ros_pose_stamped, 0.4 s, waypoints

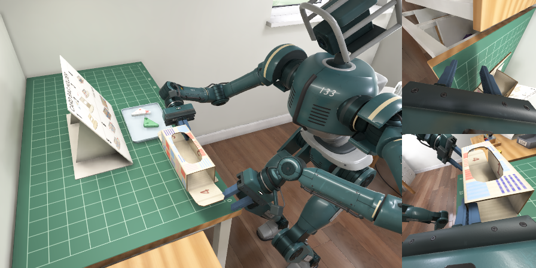R 494 -144 94, 4 93 -36, 100 -4 0, 2. L 494 135 51, 63 -36 -69, 63 -29 72, 49. Base. Camera 818 569 698, -37 -71 -60, -89 45 3
right_pose: {position: {x: 0.4943, y: -0.1436, z: 0.0941}, orientation: {x: -0.595, y: -0.572, z: -0.408, w: 0.390}}
right_gripper: {position: 0.0021}
left_pose: {position: {x: 0.4936, y: 0.1347, z: 0.0506}, orientation: {x: 0.780, y: 0.487, z: 0.186, w: 0.346}}
left_gripper: {position: 0.0486}
base: {forward: 0.0000, left: 0.0000, turn_left: 0.000}

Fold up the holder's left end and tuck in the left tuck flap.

right_pose: {position: {x: 0.4941, y: -0.1434, z: 0.0466}, orientation: {x: -0.598, y: -0.579, z: -0.399, w: 0.385}}
right_gripper: {position: 0.0005}
left_pose: {position: {x: 0.4933, y: 0.1282, z: 0.0515}, orientation: {x: 0.810, y: 0.483, z: 0.151, w: 0.298}}
left_gripper: {position: 0.0487}
base: {forward: 0.0000, left: -0.0001, turn_left: 0.000}
